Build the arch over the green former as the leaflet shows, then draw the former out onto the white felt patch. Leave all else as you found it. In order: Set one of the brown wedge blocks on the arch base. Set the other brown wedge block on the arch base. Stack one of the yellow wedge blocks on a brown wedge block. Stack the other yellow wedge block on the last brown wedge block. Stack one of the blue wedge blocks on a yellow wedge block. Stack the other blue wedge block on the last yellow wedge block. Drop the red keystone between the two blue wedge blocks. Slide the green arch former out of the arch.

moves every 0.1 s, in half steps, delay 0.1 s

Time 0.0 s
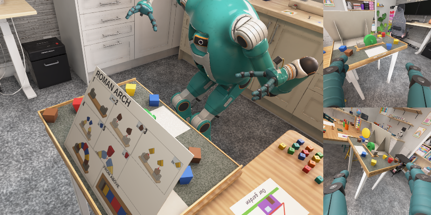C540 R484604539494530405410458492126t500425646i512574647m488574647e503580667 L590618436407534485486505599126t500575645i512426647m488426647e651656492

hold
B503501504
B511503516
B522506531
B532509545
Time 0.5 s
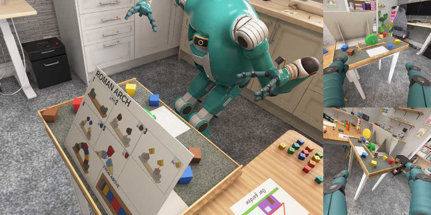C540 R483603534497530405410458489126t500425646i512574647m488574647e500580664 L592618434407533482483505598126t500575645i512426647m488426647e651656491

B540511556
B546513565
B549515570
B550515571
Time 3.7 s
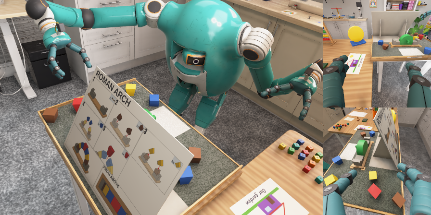C540 R433607422558566452439496421092t500445645i512554647m488554647e419598520 L615619409424534444442505582126t500575645i512426647m488426647e643656487

R497486475
R498498498502500502500
hold
Lt500499500i500501500m500501500
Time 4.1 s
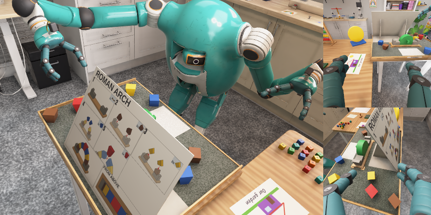C540 R432604417559570459442501419093t500445645i512554647m488554647e422592506 L615618410424534444442505582126t500575645i512426647m488426647e643656487

L499500478504496500500t500491500i500509500m500509500
L497500445508492501500t500488500i500512500m500512500
L494500415512488499500t500489500i500511500m500511500
L491500392516484498500t500492500i500511500m500511500
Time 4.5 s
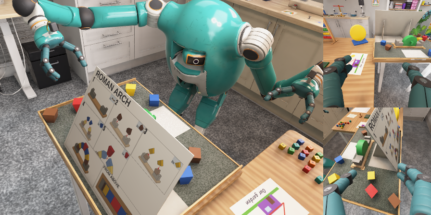C540 R432604417558570458442500419093t500445645i512554647m488554647e422592506 L614619402426536443439501579112t500565646i512436647m488436647e646655483

L488500382518482498500t500493500i500511500m500511500
L485498379519482496500t500494500i500511500m500511500e537470392
L474498380519482494500t500494500i500511500m500511500e528466387
L462498384519482494500t500493500i500511500m500511500e520460388
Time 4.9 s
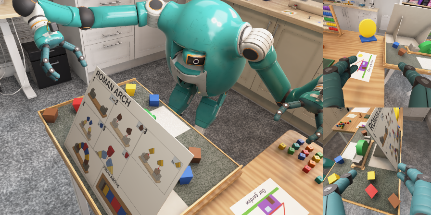C540 R432604417558570458442500419093t500445645i512554647m488554647e422592506 L611619376434546440430492571091t500557646i512449647m488449647e655650462

L444500398517482494500t500493500i500510500m500510500e509460392
L426498414515482494500t500492500i500504500m500504500e497460395
L407498434513484494500t500492500i500503500m500503500e486460398
L391498452513484496500t500495500i500500499m500500499e476458400
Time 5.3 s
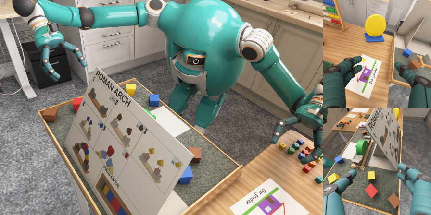C540 R432604417558570458442500419093t500445645i512554647m488554647e422592506 L598619356444556439422487561073t500548646i512458647m488458647e657641438

L381498467513484496500i500507499m500507499e466458401
L377498483511484495500i500501500m500501500e456456402
L376500495509482495500t500498499i500502500m500502500e443456402
L376502505508482497500t500488499i500507500m500507500e431458407
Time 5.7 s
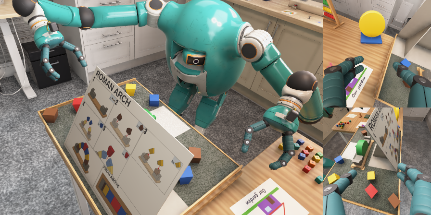C540 R432604417558570458442500419093t500445645i512554647m488554647e422592506 L572619350454564439414486550066t500545646i512461646m488461646e650632416

L381508518508484497500t500497499i500499500m500499500e420464416
L389514531506484497500e414470427
L410518547507482495500t500503500e429460439
L436522563507484495500e450448452
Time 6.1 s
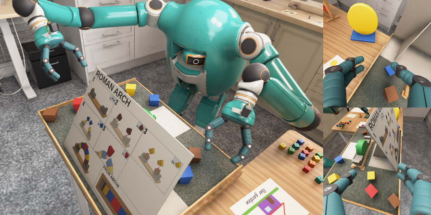C540 R432604417558570458442500419093t500445645i512554647m488554647e422592506 L548621355464568437408486537062t500540645i512462646m488462646e633624398

R500500500 L458532581507482493500e457446458
L474542598507478491500e444452461
L485546591507478489500e435466468
L490552569507480489500e437470474
